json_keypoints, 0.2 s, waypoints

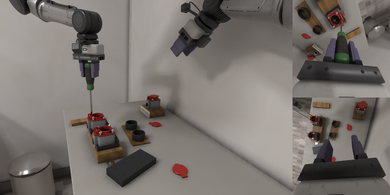R 294 -175 346, 29 60 -74, 91 -42 1, 50. L 200 131 249, 1 0 -100, -10 99 0, 29. Base. Camera -353 -271 372, 91 30 -30, 33 -94 4
{"right": {"points": [259.4, -247.6, 435.2, 262.2, -160.4, 345.8, 325.4, -189.9, 346.2]}, "left": {"points": [199.4, 130.5, 368.9, 197.9, 155.0, 249.0, 202.9, 106.5, 248.9]}, "base": [0.0, 0.0, 0.000]}

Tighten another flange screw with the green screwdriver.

{"right": {"points": [259.3, -248.1, 435.3, 262.0, -161.0, 345.7, 325.2, -190.5, 346.1]}, "left": {"points": [198.4, 131.2, 365.9, 203.9, 139.4, 245.9, 197.1, 120.6, 246.0]}, "base": [-0.1, -0.2, 0.000]}
